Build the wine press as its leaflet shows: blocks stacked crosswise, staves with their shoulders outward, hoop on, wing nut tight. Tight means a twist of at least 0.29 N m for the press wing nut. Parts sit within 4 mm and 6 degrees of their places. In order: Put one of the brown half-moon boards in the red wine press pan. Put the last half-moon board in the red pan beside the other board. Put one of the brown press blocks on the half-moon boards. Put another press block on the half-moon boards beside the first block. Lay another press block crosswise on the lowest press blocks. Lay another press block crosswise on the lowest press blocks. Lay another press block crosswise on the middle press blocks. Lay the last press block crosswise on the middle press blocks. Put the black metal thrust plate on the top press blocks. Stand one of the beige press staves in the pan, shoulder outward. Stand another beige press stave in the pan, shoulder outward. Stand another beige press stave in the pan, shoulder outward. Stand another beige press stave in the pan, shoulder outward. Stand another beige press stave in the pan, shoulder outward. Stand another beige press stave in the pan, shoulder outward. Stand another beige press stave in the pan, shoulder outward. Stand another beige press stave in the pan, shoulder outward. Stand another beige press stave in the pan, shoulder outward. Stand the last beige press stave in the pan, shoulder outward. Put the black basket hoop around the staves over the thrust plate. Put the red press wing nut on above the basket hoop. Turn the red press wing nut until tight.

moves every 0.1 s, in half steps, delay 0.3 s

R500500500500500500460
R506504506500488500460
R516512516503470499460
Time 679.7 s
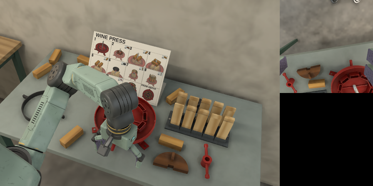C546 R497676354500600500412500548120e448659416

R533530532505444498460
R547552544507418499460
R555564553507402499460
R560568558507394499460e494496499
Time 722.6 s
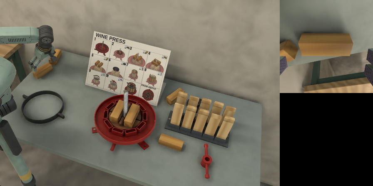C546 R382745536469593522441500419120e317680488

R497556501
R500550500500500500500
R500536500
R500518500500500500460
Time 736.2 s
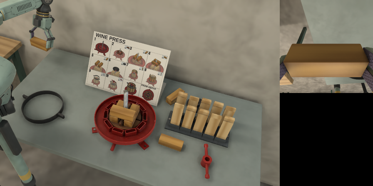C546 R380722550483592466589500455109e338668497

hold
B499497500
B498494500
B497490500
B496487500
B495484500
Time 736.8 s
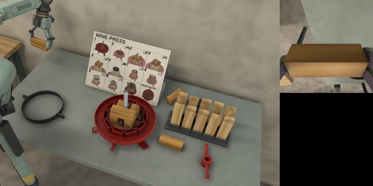C546 R380722551483592466589500455109e339668497

B495482500
B494478500
B493475500
B492473500
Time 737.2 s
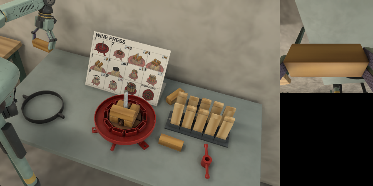C546 R384722548483592466589500455109e343668494

B491471501
B490468501
B489465500
B489463500
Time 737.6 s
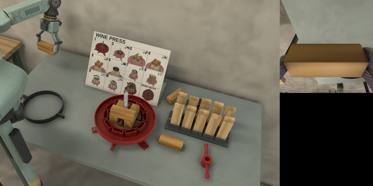C546 R392722542483592466589500455109e351668488

R501498498 B489461500
B488459500
B487457500
B487457501
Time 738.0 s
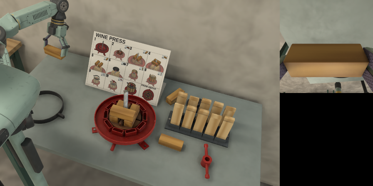C546 R404722533483592466589500455109e363668480

B487455501
B487455500
B486453500
B485452500
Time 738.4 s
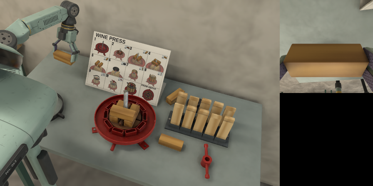C546 R419722522483593466589500455109e378668469

B485452501
B485451500
B486453500
B486453500
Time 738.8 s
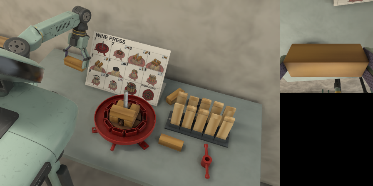C546 R435722511483592466589500455109e394668458

B486452501
B486452501
B487454500
B487456500
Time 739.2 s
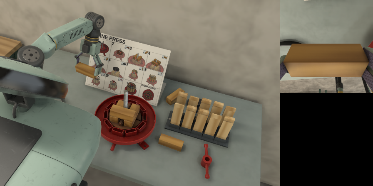C546 R451722499483592466589500455109e410668446

B487457500
B487459500
B488460500
B489462501
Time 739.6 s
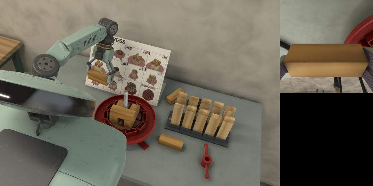C546 R467722488483592466589500455109e426668434

B490464501
B490467500
B491470500
B491472500
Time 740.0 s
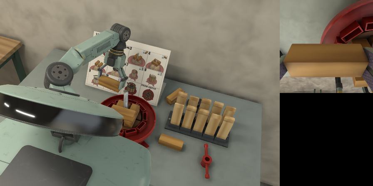C546 R481722478483593466590500455109e440668424

B492474500
B493477500
B494480500
B495483500
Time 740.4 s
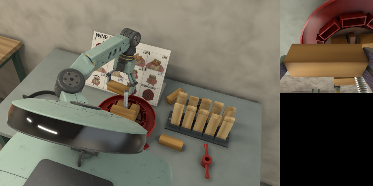C546 R492722470483592466590500456109e451668416

B496486500
B497489500
B498493500
B499496500
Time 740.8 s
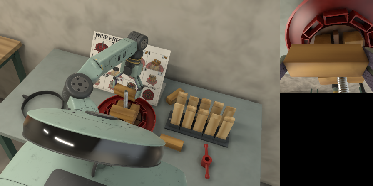C546 R499722465483592466590500456109e459668411

hold
hold
hold
R500500488500492500500
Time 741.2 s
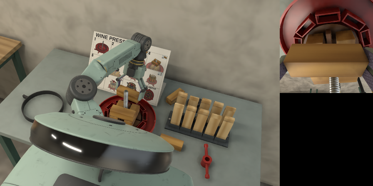C546 R502722463483593466590500456109e461668409

R499502477500484500500
R500504470501482498500
R499506472499482497500
R499516481498488499500
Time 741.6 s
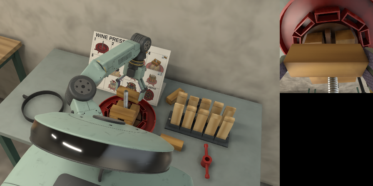C546 R502722461484592465591500459109e461667409

R498526487
R498532495
R498532499
R500522500
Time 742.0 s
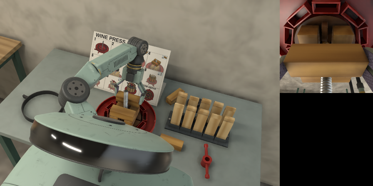C546 R502725456489593464595499468109e456667406

hold
hold
R498500499502500501514
hold
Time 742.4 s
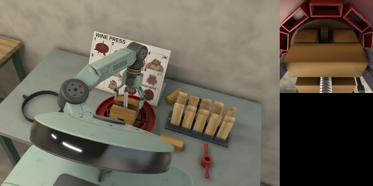C546 R502730456488592464595499468109e455669406

R500498500500500500500
hold
R500496500
R500480500
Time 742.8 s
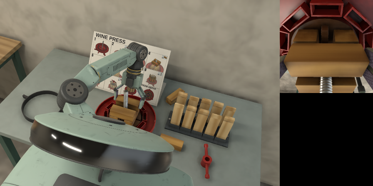C546 R502730456488593464595500468116e454669406

R500460500
R508452498503502499500
R522460494505504498500
R550472484514506496500
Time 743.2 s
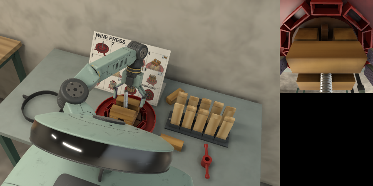C546 R502727456488593464595500468120e455669406

R579484472520508493500
R600494459524508490500e496500498
R611504447524506490500e498524512
R611522440521502491500e503534520
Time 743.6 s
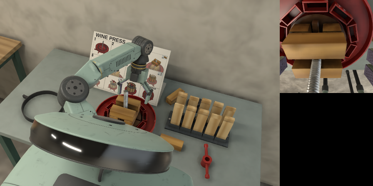C546 R509720454489595471594500465120e456664404

R599538436515498493500e513524518
R588560434513498493500e513542526
R580576437513498493500e515552531
R573590437511500492500e519548528
